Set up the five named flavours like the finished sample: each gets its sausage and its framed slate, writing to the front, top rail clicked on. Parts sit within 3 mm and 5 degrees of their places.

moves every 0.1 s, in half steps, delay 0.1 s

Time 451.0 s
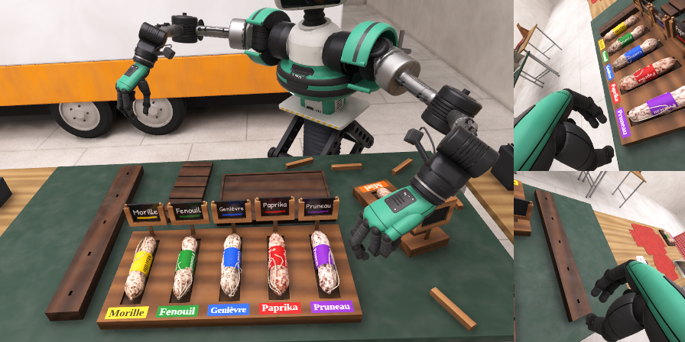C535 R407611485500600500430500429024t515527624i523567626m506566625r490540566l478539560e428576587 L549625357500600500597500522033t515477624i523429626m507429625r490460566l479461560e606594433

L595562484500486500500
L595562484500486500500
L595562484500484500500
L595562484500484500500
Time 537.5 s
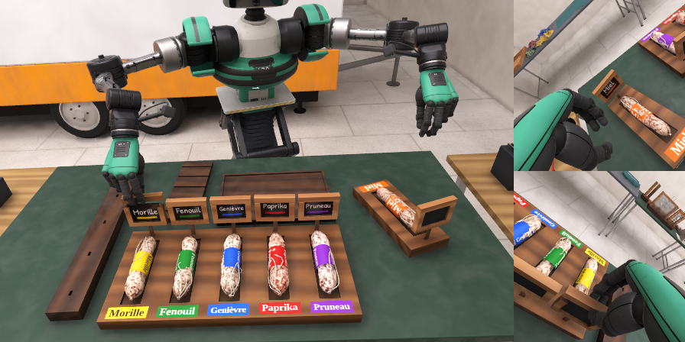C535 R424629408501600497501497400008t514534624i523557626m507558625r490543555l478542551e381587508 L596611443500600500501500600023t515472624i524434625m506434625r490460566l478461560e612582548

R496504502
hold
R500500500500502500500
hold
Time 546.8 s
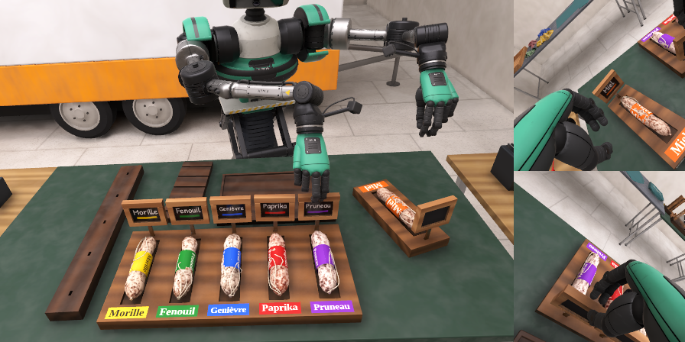C535 R528631409501600504502504400012t515534625i523561626m506562625r490541566l479539559e455587480 L596611443500600500501500600023t515472624i524434625m506434625r490460566l478461560e612582548

Rt500501500i500499500m500495500
R500500500t500503499i500498499m500498499
Rt502519493i499490496m500492496r500500499l500500499
Rt505535484i497483493m499486492r500500497l500500497
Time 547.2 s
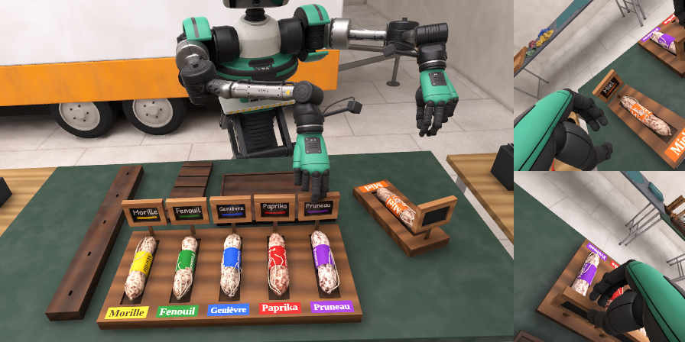C535 R528631409501600504502504400009t515535625i524558625m506559625r490541565l479539559e455587480 L596611443500600500501500600023t515472624i524434625m506434625r490460566l478461560e612582548

Rt506541478i496479491m499482490l501500497
Rt505531483i497486494m499485492r500500497
R500502502498500500500t505532482i496486493r499500497l501501498
R500500504t505533481m499485492l500500498
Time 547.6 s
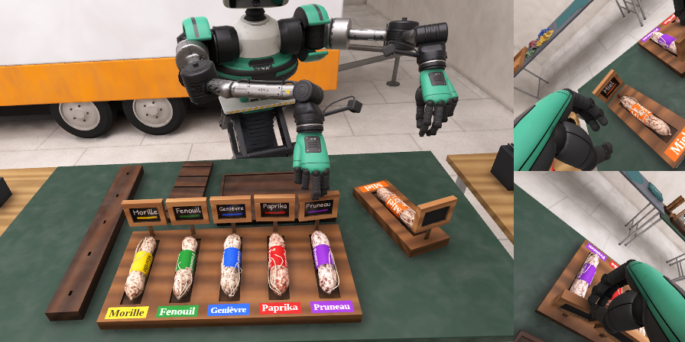C535 R528631409501600504502503400000t513541623i522552624m505557624r490541561l479540556e455587480 L596611443500600500501500600023t515472624i524434625m506434625r490460566l478461560e612582548

R498498506496498500500t507534480i498486493m501484491r500500497l500500498
R500498508496498502500t507534479i500485492l500500498
Rt507535479m496484491r500501497l500501498
R502498504t506536478i498484492l500501498
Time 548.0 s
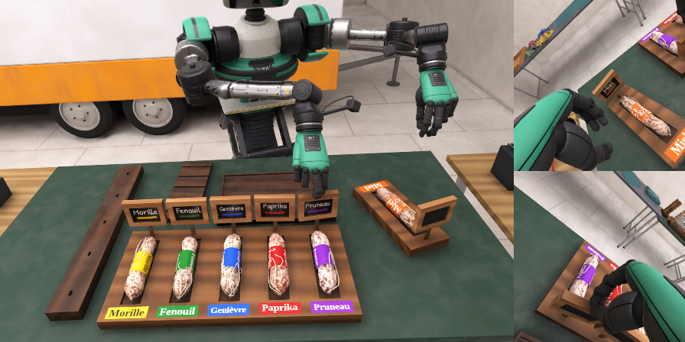C535 R528631410500600501502501400000t514542623i521552623m509556624r490541558l479540553e454588480 L596611443500600500501500600023t515472624i524434625m506434625r490460566l478461560e612582548

hold
hold
R500496502498500500500t507536477m495483490r500501499l500501499
R500494502498502500500
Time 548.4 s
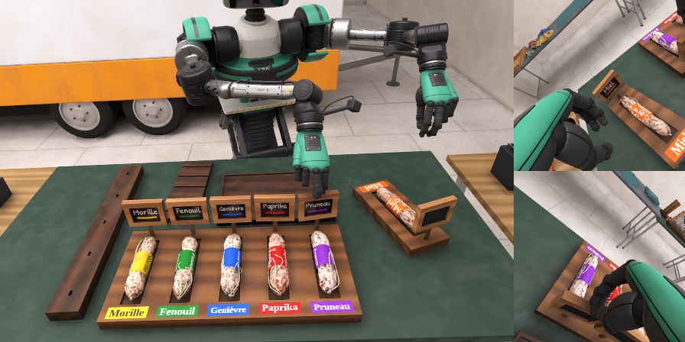C535 R528631410500600500502500400000t514542623i522552624m510557624r490542557l478541552e453588480 L596611443500600500501500600023t515472624i524434625m506434625r490460566l478461560e612582548

R502494502498502500500
R502492502498502500500e500492500
R502492502498502500500e502490500
R500490502498504500500
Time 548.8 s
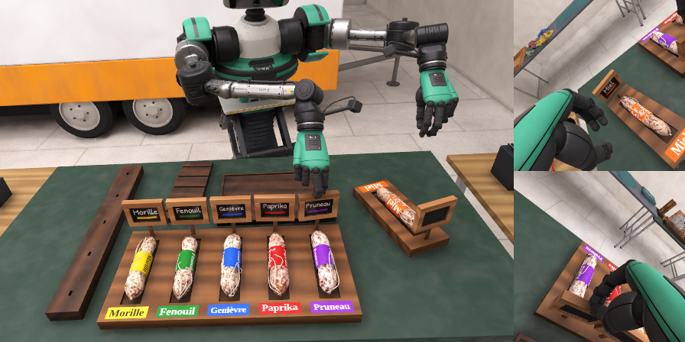C535 R528631410500600499500499400000t514542623i522552624m510557624r490542556l478542551e454587480 L596611443500600500501500600023t515472624i524434625m506434625r490460566l478461560e612582548

R500490502
R500488502498502500500
R500488502498502500500
R500486502498504500500
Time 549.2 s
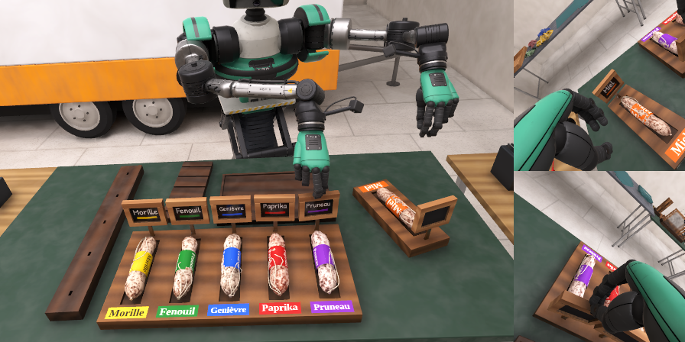C535 R528631410500600498497498400000t514542623i522552624m510557625r490542556l478542551e454587480 L596611443500600500501500600023t515472624i524434625m506434625r490460566l478461560e612582548

R500486502498504500500
R500488502496504502500
R500502502t507532480i497483492m496483491r500501499
R500510500t507531482i497484492
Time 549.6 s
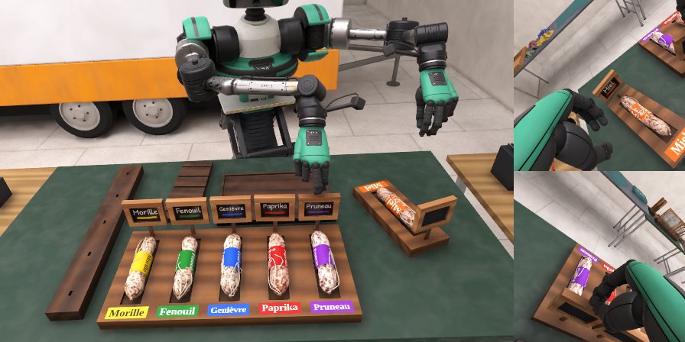C535 R528628410500600496495496400000t513548620i522550623m508555623r490543556l478542551e455586480 L596611444500600500501500600023t515472624i524434625m506434625r490460566l478461560e612582548

Rt505520489i498491495m498489494r500500502l500499501
Rt503495501i500507501m501501499r500499504l500499503
Rt501479505i502516503m501509501r500498508l501498507
Rt502478505i502516503m500509501r500499504l501499504
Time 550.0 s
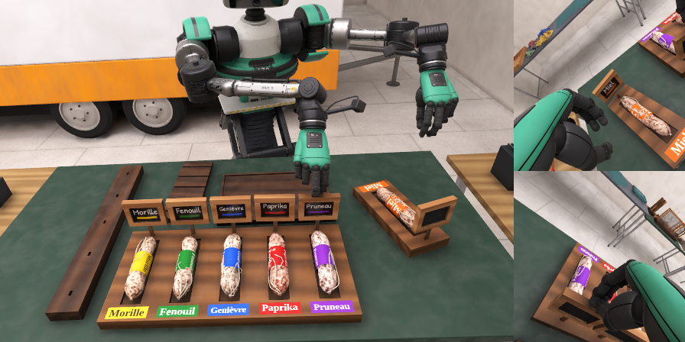C535 R528630410499600496495496400000t513548620i523552623m506559624r490541560l478540555e455586480 L596611443500600500501500600023t515472624i524434625m506434625r490460566l478461560e612582548

hold
Ri500504501r500500502l500500502
hold
hold
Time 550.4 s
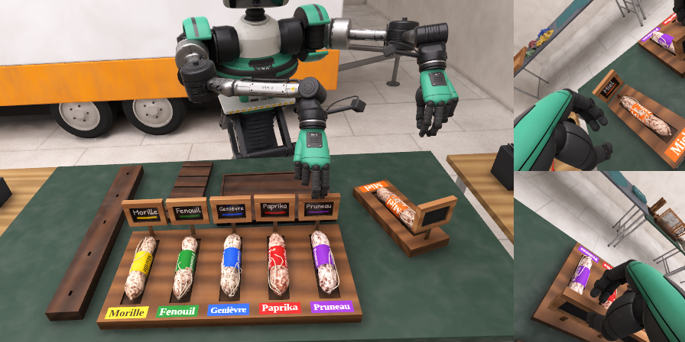C535 R528630410499600496495496400021t515529624i524565626m506565625r490541564l478540558e455586480 L596611443500600500501500600023t515472624i524434625m506434625r490460566l478461560e612582548

Rr500500502l500500501
hold
Rr500499501
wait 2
R500504498504498498500
R498510498506494498500
R498512496508494499500
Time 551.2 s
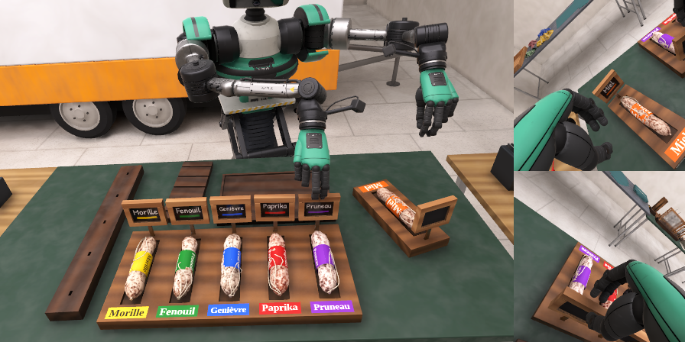C535 R528631410500600498496498400021t515529624i524565626m506565625r490540566l478539559e455587480 L596611443500600500501500600023t515472624i524434625m506434625r490460566l478461560e612582548

R496512496508494499500
R498510496510492499500
R498510496508492499500
R500506498
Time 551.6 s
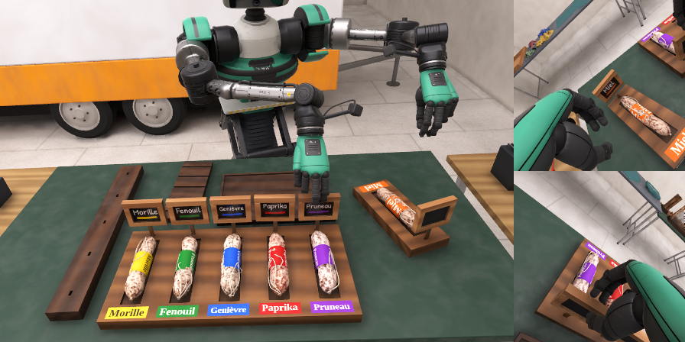C535 R528633409501600504501504400021t515529624i524565626m506565625r490540566l478539559e456588480 L596611443500600500501500600023t515472624i524434625m506434625r490460566l478461560e612582548

R500502500502498500500
hold
R500498500t500502500i499497500m500498500
Rt500504500i499494500m500496500
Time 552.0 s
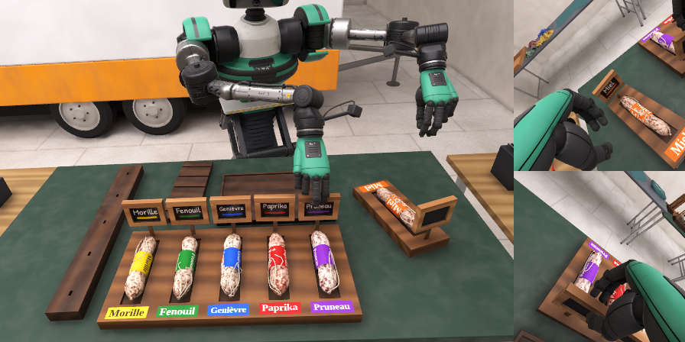C535 R528633409501600505502505400020t515529624i524564626m506565625r490540566l478539559e456588480 L596611443500600500501500600023t515472624i524434625m506434625r490460566l478461560e612582548

R500500500t500504500i500494500m500496500
Rt500504500i500494500m500496500
Rt500499500i500498500m500496500
Ri500500499m500496500
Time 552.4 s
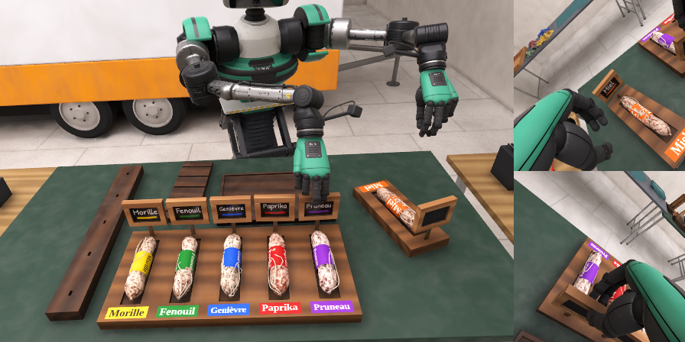C535 R528633409501600505502505400012t515532625i524558626m506560625r490540566l478539559e456588480 L596611443500600500501500600023t515472624i524434625m506434625r490460566l478461560e612582548

Ri500500499m500495500
Rt500501500i500499500m500501500
Rt501518495i498491498m500494497r500500499l501500499
Rt503533486i497483494m499487493r500500497l501500498
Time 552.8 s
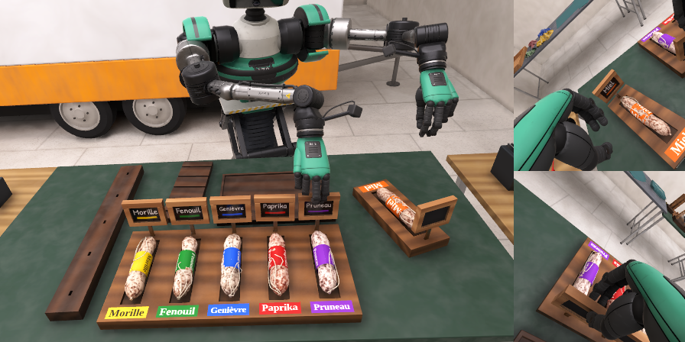C535 R528633409501600505502505400010t515532624i524557626m506558625r490540566l478539559e456588480 L596611443500600500501500600023t515472624i524434625m506434625r490460566l478461560e612582548

Rt505542477i496478489m499480488l501500497
R500498502498500500500t506540478r500500497
R498496506496500500500t506540478i496477489m499480488r500500497l500500498
R498494508496500500500m501480489r500500497l500500498
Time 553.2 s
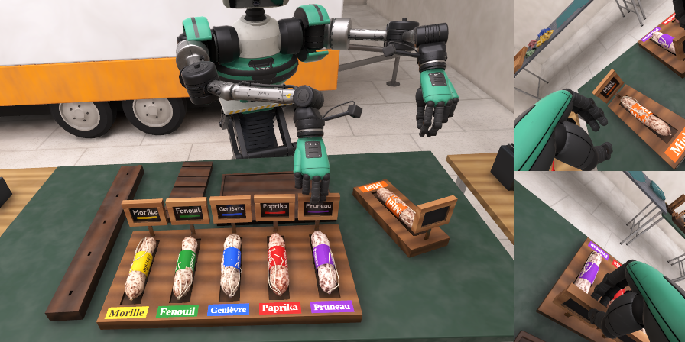C535 R528633409501600504502504400007t515535624i521557625m505557624r491540562l479540556e455588480 L596611443500600500501500600023t515472624i524434625m506434625r490460566l478461560e612582548

R498492506496500500500r500500497l500501498
hold
Rr500501497l500501498
R500498502
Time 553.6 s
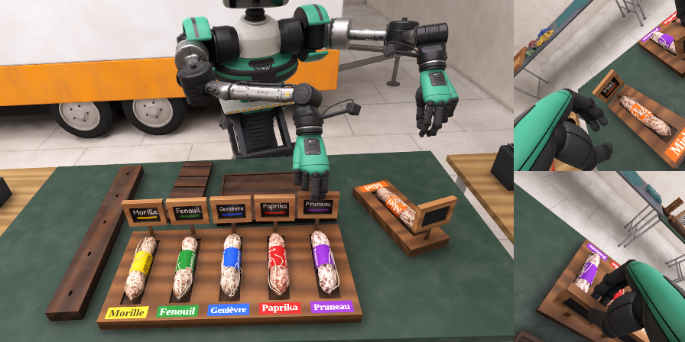C535 R528633410501600502502502400007t515534624i522557626m505556625r491540559l479541553e454588480 L596611443500600500501500600023t515472624i524434625m506434625r490460566l478461560e612582548

hold
Rt505540478i497476488r499501499l500501498
hold
R500500500498500500500
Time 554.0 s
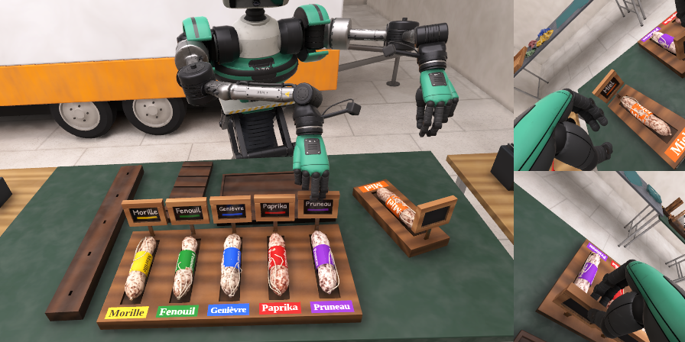C535 R528633410501600502502502400007t515534624i523557626m505556625r490541557l478542551e454588480 L596611443500600500501500600023t515472624i524434625m506434625r490460566l478461560e612582548

R500500500496498500500m500481489r500502499
R502502502494494502500
R502504502492494501500
R502504502492494501500t502528488i497485493m498487493
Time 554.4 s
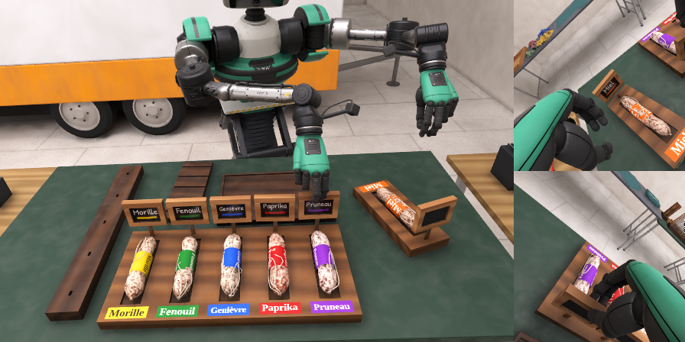C535 R528633410501600498505498400007t515534624i523557625m507557625r490543556l478542551e452589480 L596611443500600500501500600023t515472624i524434625m506434625r490460566l478461560e612582548

Rt500507498i499496499m499497499r500499500
Rt500499500i500501500m500501500
Rt501499500i501501500
Rt500499500i500502500m500501500
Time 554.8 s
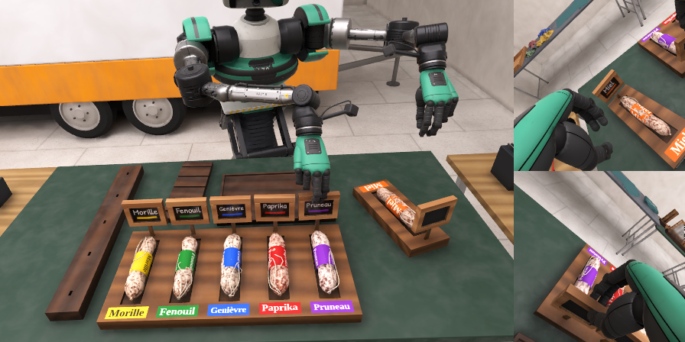C535 R528633410500600496507496400012t515532624i523559626m506559625r490542556l478542551e451589479 L596611443500600500501500600023t515472624i524434625m506434625r490460566l478461560e612582548

Rt500498500i500502500m500502500
Rt500495500i500506500m500506500r500499502l500499501
Rt500496500r500499504l500499503
Rt500499500l501498506
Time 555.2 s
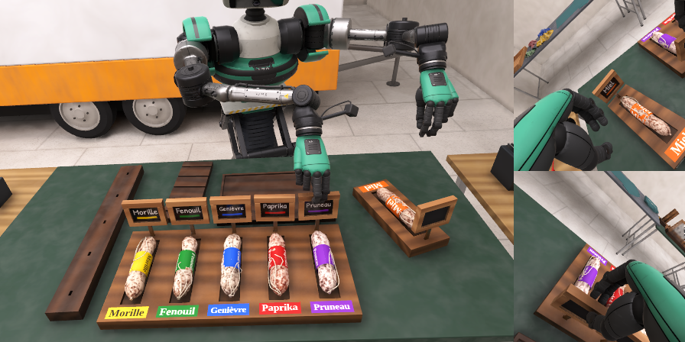C535 R528634410500600496506496400021t515528624i523564626m506564625r490541558l478541552e451589479 L596611443500600500501500600023t515472624i524434625m506434625r490460566l478461560e612582548

Ri500501500r500499506
Rl500499502
Rr500500504l500500502
Rr500500502
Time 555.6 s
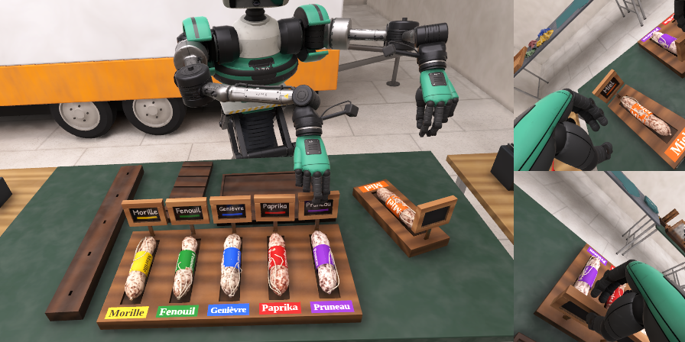C535 R528634410500600496506496400021t515529624i523565626m506565625r490540564l478539557e451589479 L596611443500600500501500600023t515472624i524434625m506434625r490460566l478461560e612582548

Rr500500502
Rl500500502
hold
R498500502502500500500
R496500504504502498500t500501500i500498500m500499500
R496500504506502498500t500505500i500494500m500495500
Ri500494500m500495500
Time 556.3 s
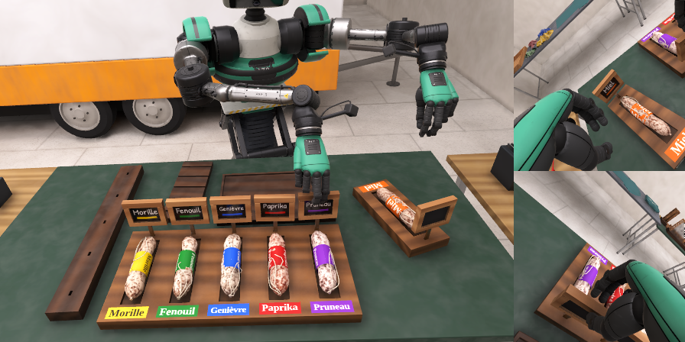C535 R528634410501600498506498400020t515529624i523564626m506564625r490540566l478539559e451589479 L596611443500600500501500600023t515472624i524434625m506434625r490460566l478461560e612582548

Rt500504500i500493500m500495500
R500500500t500504500i500493499m500495500
Rt500499500i500499499m500494500
Rt500504499i500496499m500498499
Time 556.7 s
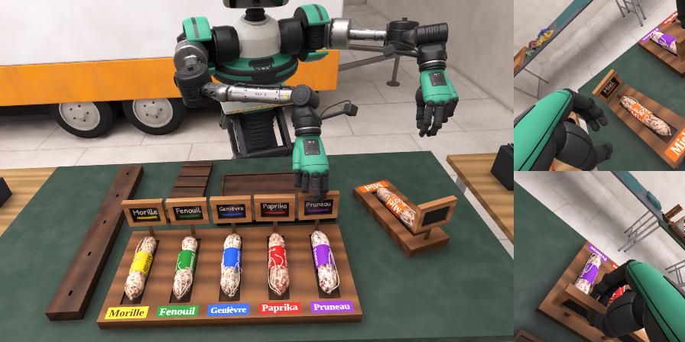C535 R528634410501600499506499400011t515532625i524558626m506558626r490540566l478539559e451589479 L596611443500600500501500600023t515472624i524434625m506434625r490460566l478461560e612582548

Rt502522492i498489496m499492495r500500498l501500499
Rt505537482i496481492m499486491r500500497l501500497
Rt506543476i495477489m499481489
Rt506541477r500500497l501500497
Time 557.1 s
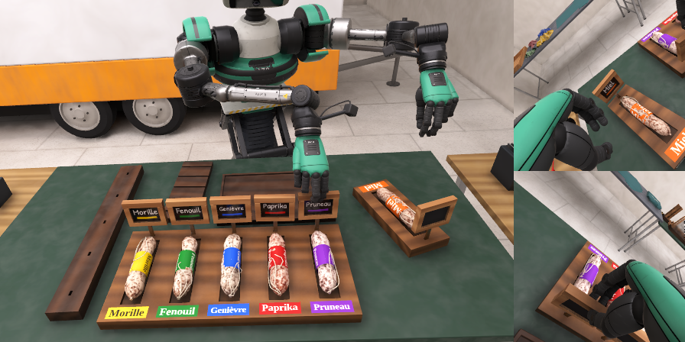C535 R528634410501600499506499400008t515534624i522557626m506557625r490540564l479539557e451589479 L596611443500600500501500600023t515472624i524434625m506434625r490460566l478461560e612582548

R498498500500502500500r500500497
R498496500502504500500m500481489r500500497l500500498
R500494498502504500500r500500497l500500498
R502492498502504500500
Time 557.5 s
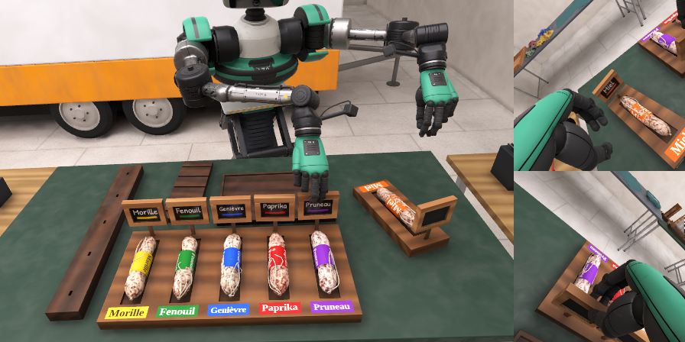C535 R527634410501600500504500400007t515534624i524557626m506557625r491540560l479540555e452589480 L596611443500600500501500600023t515472624i524434625m506434625r490460566l478461560e612582548

Rr500501497l500501498
hold
hold
R500500500498502500500r499501499l500501499
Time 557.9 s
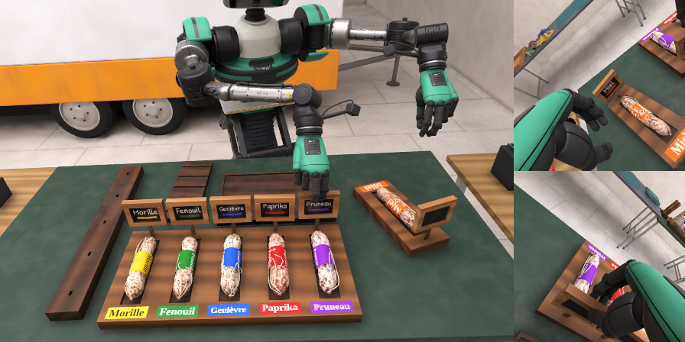C535 R528633410501600500503500400007t515534624i524557626m506557625r491541557l479541552e453588480 L596611443500600500501500600023t515472624i524434625m506434625r490460566l478461560e612582548

R500502500494502500500
R500504502492500500500
R498504502490500499500t504532485i496482492m499485492r500501499
Rt501511497i499494498m500495498r500501500
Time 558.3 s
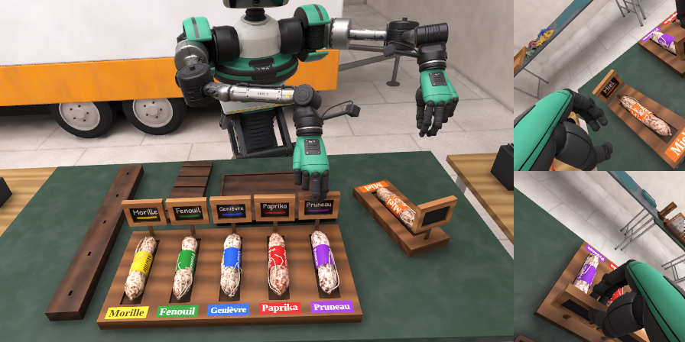C535 R528634410501600496502496400007t515535624i524557626m506557625r490542556l478541552e451589479 L596611443500600500501500600023t515472624i524434625m506434625r490460566l478461560e612582548

Rt500499500i501500500m499500500r500499500
Rt500499500i501501500m499501500r500499500
Rt500499500i500502500m500501500
Rt500499499i500502499m500502499
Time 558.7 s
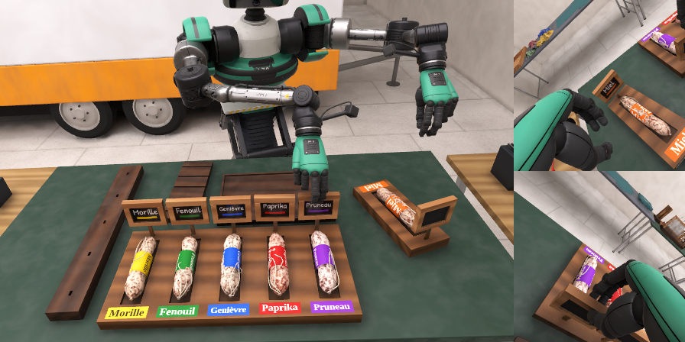C535 R528634410501600494502494400012t515532624i524559626m506559626r490541556l478541551e451589479 L596611443500600500501500600023t515472624i524434625m506434625r490460566l478461560e612582548

Rt500495499i500506499m500505499r500500502l500499501
Rt500495500m500506500r500499504l500500503
R500498500t500498500m500504500r500499507l500499503
Rt500500501
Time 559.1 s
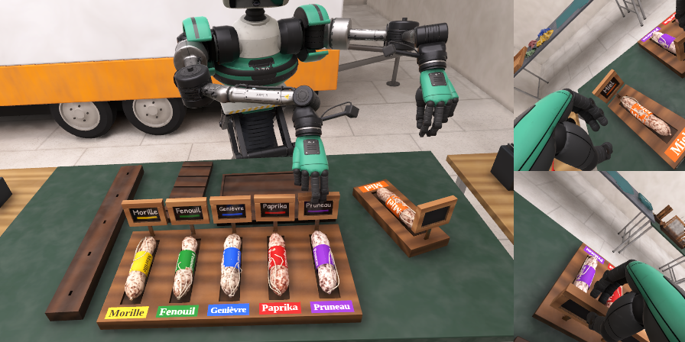C535 R528634410501600494502494400022t515528624i524564625m506564625r490540559l478541553e451589479 L596611443500600500501500600023t515472624i524434625m506434625r490460566l478461560e612582548

Rr500500504l501498504
Rr500500502
Rt500501500r500500502l501499503
Rl500500502
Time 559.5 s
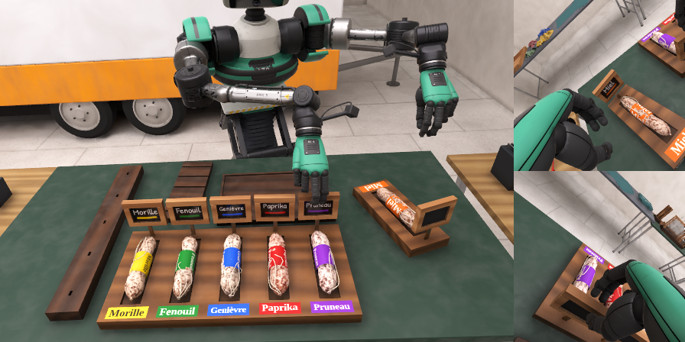C535 R528634410501600494502494400022t515528624i524565625m506565625r490540565l479539558e451589479 L596611443500600500501500600023t515472624i524434625m506434625r490460566l478461560e612582548

hold
hold
R500480500
R496462502t500497500i500503500m500503500e496476498
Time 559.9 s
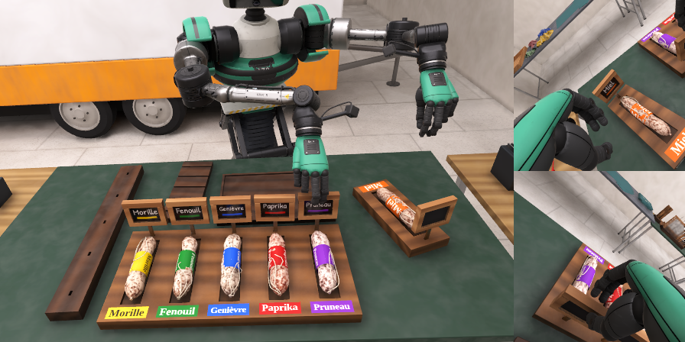C535 R528633410501600495502494400022t515529624i524565625m506565625r490540566l479539559e451589479 L596611443500600500501500600023t515472624i524434625m506434625r490460566l478461560e612582548

R472446502t500491500i500509500m500509500
R444448503t500486500i500514500m500514500
R416450501502500500500t500484500i500515500m500516500
R400454502
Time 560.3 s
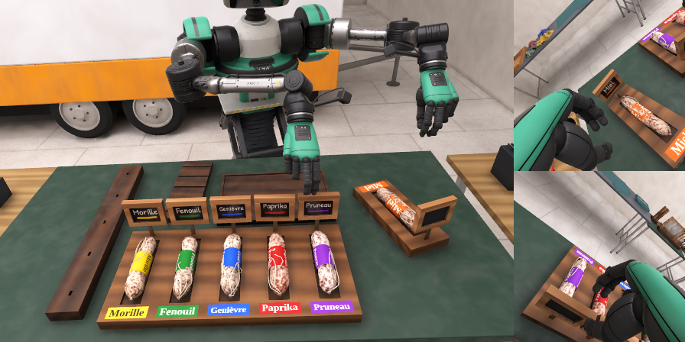C535 R518623410501600494502494400049t515515624i524579625m506579625r490540566l479539559e442585478 L596611443500600500501500600023t515472624i524434625m506434625r490460566l478461560e612582548

R390458503504500500500i500505500
R390462503e403486512
R388466503
R388472503
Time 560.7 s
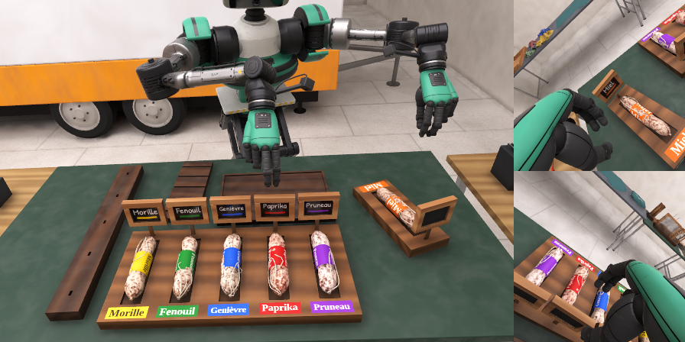C535 R496615410501600495502495400060t515509624i524584625m506584625r490540566l479539559e422582480 L596611443500600500501500600023t515472624i524434625m506434625r490460566l478461560e612582548

R386478503504500500500
R384484503
R384490501
R384496503502500500500e421500543
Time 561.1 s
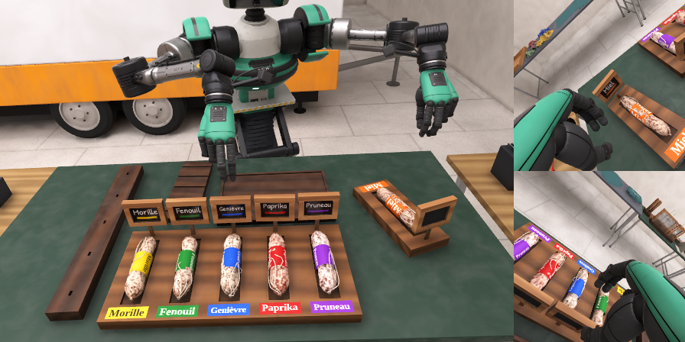C535 R473611410501600496502496400060t515509624i524584625m506584625r490540566l479539559e405583487 L596611443500600500501500600023t515472624i524434625m506434625r490460566l478461560e612582548

R384500503e427498546
R384500503502500500500e433498548
R384500503
R384500503502500500500
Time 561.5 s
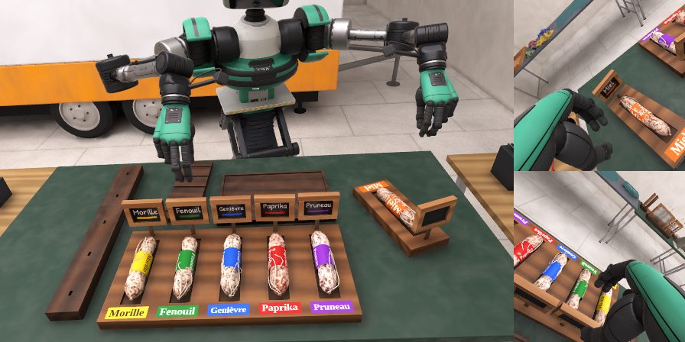C535 R450611410501600497502497400060t515509624i524584625m506584625r490540566l479539559e391583497 L596611443500600500501500600023t515472624i524434625m506434625r490460566l478461560e612582548

R384500503
R384500501502500500500
R384500503
R384498503502500500500
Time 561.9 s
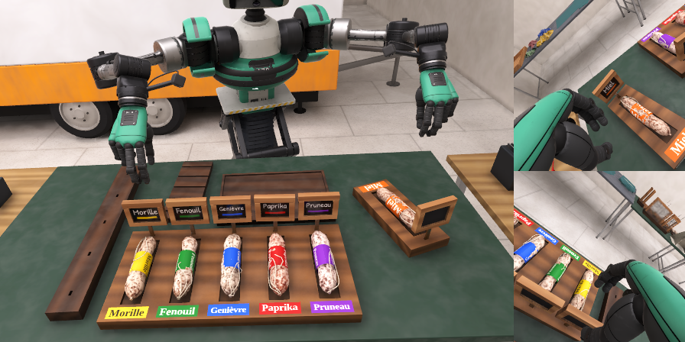C535 R426611410500600498502498400060t515509624i524584625m506584625r490540566l479539559e381584507 L596611443500600500501500600023t515472624i524434625m506434625r490460566l478461560e612582548

R384500503502500500500
R384500503502500500500
R384500503502500500500
R384500503
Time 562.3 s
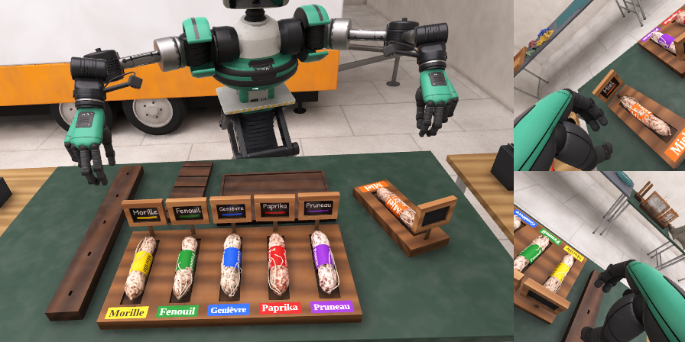C535 R402611411500600499502499400060t515509624i524584625m506584625r490540566l479539559e376584514 L596611443500600500501500600023t515472624i524434625m506434625r490460566l478461560e612582548

R386500503
R388500501500500500500
R404500502
R424500501502500500500
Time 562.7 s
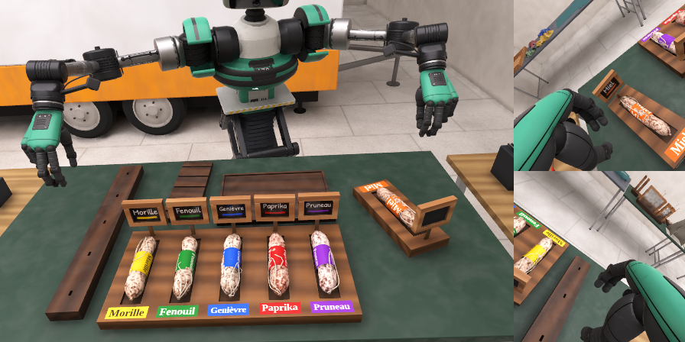C535 R380611411500600499502499400060t515509624i524584625m506584625r490540566l479539559e375584517 L596611443500600500501500600023t515472624i524434625m506434625r490460566l478461560e612582548

R458500501
hold
hold
hold
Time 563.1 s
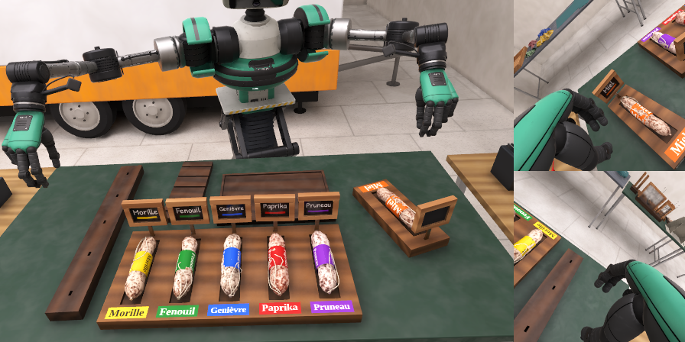C535 R375611411500600500502500400060t515509624i524584625m506584625r490540566l479539559e375584517 L596611443500600500501500600023t515472624i524434625m506434625r490460566l478461560e612582548

hold
hold
hold
hold
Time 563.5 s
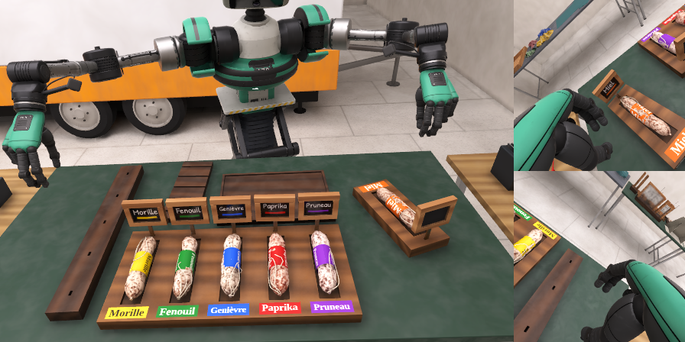C535 R375611411500600500502500400060t515509624i524584625m506584625r490540566l479539559e375584517 L596611443500600500501500600023t515472624i524434625m506434625r490460566l478461560e612582548

hold
hold
hold
hold
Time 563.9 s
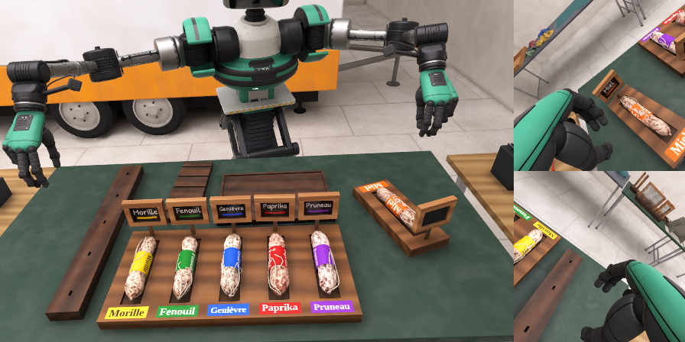C535 R375611411500600500502500400060t515509624i524584625m506584625r490540566l479539559e375584517 L596611443500600500501500600023t515472624i524434625m506434625r490460566l478461560e612582548

done
